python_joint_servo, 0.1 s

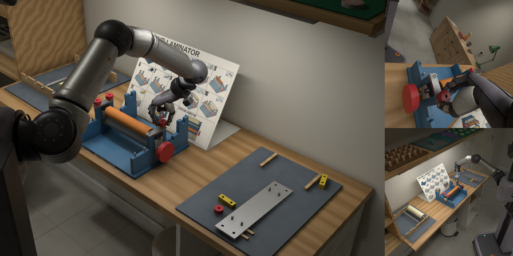R joints 129 20 -45 80 -126 82 34, 428 -395 1003, 0 -1 -100, 27 96 -1, 19, tips 12 23 104, 21 55 105, 5 55 104, -8 34 50. Torso joints 816. Base. Camera -820 -395 1779, 84 -6 -54, -6 -100 2
arm.servo_j([2.247, 0.352, -0.778, 1.391, -2.198, 1.438, 0.601])
arm.gripper.move(0.019)
arm.move_thumb(0.012, 0.023, 0.104)
arm.move_index(0.021, 0.055, 0.105)
arm.move_middle(0.005, 0.055, 0.104)
arm.move_ring(-0.008, 0.034, 0.050)
torso.move(0.816)
base.move(0.000, 0.000, 0.000)

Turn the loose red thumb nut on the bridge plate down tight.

arm.servo_j([2.383, 0.259, -0.841, 1.728, -1.865, 1.101, 0.879])
arm.gripper.move(0.004)
arm.move_thumb(0.015, 0.042, 0.098)
arm.move_index(0.019, 0.045, 0.102)
arm.move_middle(0.005, 0.048, 0.102)
arm.move_ring(-0.008, 0.034, 0.048)
